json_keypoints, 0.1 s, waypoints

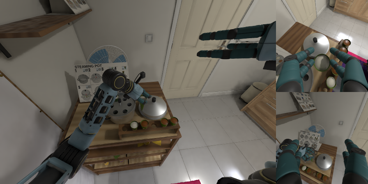R 370 -279 564, 91 30 -29, 30 -95 -3, 112, tips 19 -66 131, 19 66 131, -19 66 131, -19 -66 131. L 503 -119 264, 27 -59 -76, -91 -41 0, 38, tips 18 27 131, 19 -27 131, -19 -28 132, -19 29 132. Base. Camera 135 -17 651, 71 -13 -69, -18 -98 0
{"right": {"points": [260.8, -314.7, 599.2, 350.0, -216.4, 565.9, 389.8, -341.9, 562.4], "thumb": [18.6, -65.9, 131.1], "index": [18.6, 65.7, 131.2], "middle": [-18.6, 65.7, 131.2], "ring": [-18.6, -65.7, 131.2]}, "left": {"points": [471.2, -47.7, 354.9, 477.0, -130.8, 263.8, 529.5, -106.9, 263.6], "thumb": [18.4, 26.9, 130.6], "index": [18.6, -27.0, 131.0], "middle": [-18.6, -28.0, 131.6], "ring": [-18.6, 28.7, 131.7]}, "base": [0.0, 0.0, 0.000]}

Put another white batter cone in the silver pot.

{"right": {"points": [260.2, -315.4, 598.6, 349.5, -217.1, 565.4, 389.3, -342.6, 562.0]}, "left": {"points": [526.8, -8.1, 357.9, 534.7, -91.4, 267.2, 586.9, -66.3, 267.1], "thumb": [18.4, 27.0, 130.6], "index": [18.6, -27.3, 131.1], "middle": [-18.6, -23.9, 130.7], "ring": [-18.6, 22.9, 130.8]}, "base": [0.0, 0.1, 0.000]}
